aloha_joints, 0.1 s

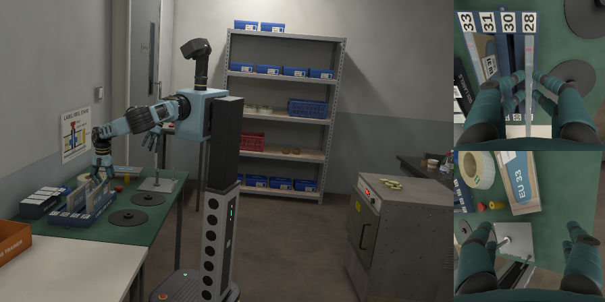R joints 18 35 -24 116 -117 95 -60, 418 -127 981, 4 46 -89, 21 -87 -44, 112, tips 19 -66 131, 19 66 131, -19 66 131, -19 -66 131. L joints 88 104 -113 127 76 -69 45, 301 402 946, 1 -3 -100, -94 -33 0, 6, tips 19 11 130, 19 -12 131, -19 -13 131, -19 11 131. Torso joints 798. Base. Camera -783 1649 1533, 36 -90 -25, -92 -39 8
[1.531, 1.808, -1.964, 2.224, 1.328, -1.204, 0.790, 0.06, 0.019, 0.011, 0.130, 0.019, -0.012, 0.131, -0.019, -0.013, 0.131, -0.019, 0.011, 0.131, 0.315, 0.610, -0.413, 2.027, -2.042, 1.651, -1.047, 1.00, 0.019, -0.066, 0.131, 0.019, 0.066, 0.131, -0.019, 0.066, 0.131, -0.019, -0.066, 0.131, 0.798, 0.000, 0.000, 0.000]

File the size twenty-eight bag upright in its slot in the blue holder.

[1.502, 1.761, -1.992, 2.208, 1.273, -1.173, 0.842, 0.00, 0.019, 0.001, 0.126, 0.019, 0.006, 0.123, -0.019, 0.002, 0.124, -0.019, -0.004, 0.125, 0.314, 0.610, -0.412, 2.029, -2.042, 1.651, -1.046, 1.00, 0.019, -0.066, 0.131, 0.019, 0.066, 0.131, -0.019, 0.065, 0.131, -0.019, -0.066, 0.131, 0.798, 0.000, 0.000, 0.000]
